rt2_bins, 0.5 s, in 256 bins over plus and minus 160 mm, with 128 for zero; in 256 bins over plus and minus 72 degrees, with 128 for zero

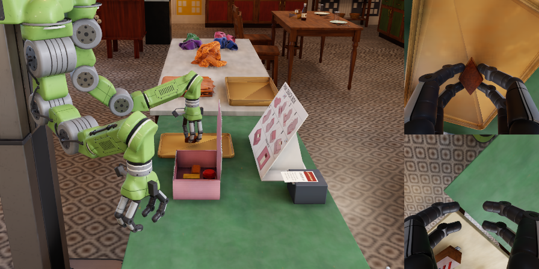R 366 -502 160, 0 0 -100, 65 76 0, 34, tips 18 -25 131, 18 25 130, -18 25 131, -18 -25 131. L 472 327 41, 0 0 -100, -40 92 0, 20, tips 19 17 146, 18 -19 146, -18 -19 147, -18 17 147. Base. Camera 513 -1434 797, 0 92 -39, 100 0 1

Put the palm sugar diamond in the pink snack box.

0 128 128 128 128 128 128 187 128 128 128 128 128 128 128 128 128 128 128 128 141 66 181 128 128 117 245 128 128 128 128 128 128 128 128 128 128 128 128 128 128 128
